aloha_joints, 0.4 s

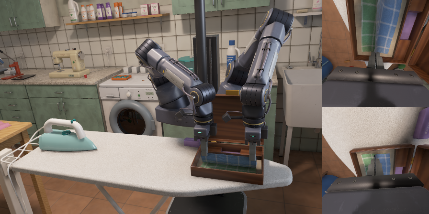R joints -23 68 23 67 -42 67 -32, 502 115 939, 0 0 -100, -100 0 0, 2. L joints 14 38 10 93 -34 52 -75, 501 281 940, 0 0 -100, -100 -1 0, 2. Torso joints 574. Base. Camera 1332 303 1436, -87 -36 -34, -35 93 -10
[0.253, 0.662, 0.168, 1.627, -0.593, 0.905, -1.304, 0.02, -0.401, 1.187, 0.407, 1.168, -0.733, 1.169, -0.554, 0.02, 0.574, 0.000, 0.000, 0.000]

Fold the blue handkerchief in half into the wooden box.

[0.254, 0.788, 0.155, 1.512, -0.608, 0.882, -1.312, 0.15, -0.384, 1.300, 0.387, 1.023, -0.744, 1.172, -0.629, 0.14, 0.574, 0.000, 0.000, 0.000]
